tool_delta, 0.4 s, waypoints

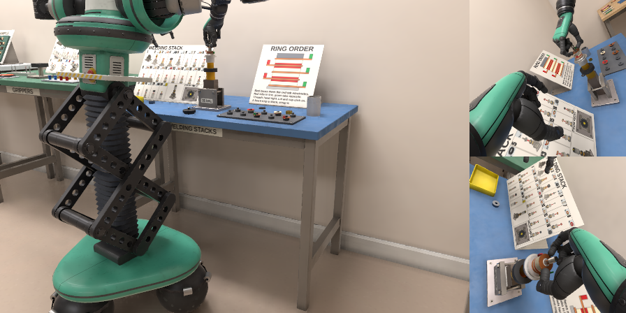R -102 44 1672, 2 100 6, -40 -5 92, 14, tips 17 26 106, 18 67 108, 6 44 64, -10 43 57, -22 41 52. L -323 10 1818, 42 91 -6, -90 42 12, 47, tips 15 -4 125, 15 -90 125, 7 -43 74, -10 -40 66, -22 -39 60. Base. Camera 1049, 0 30 95, 100 1 0

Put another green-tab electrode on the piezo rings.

R501499503500500500486t500502499i501494497m500500501r500500500l501499500 L500500500500500500501t500500500i500500500m500500500r500500500l501500499 B500500500
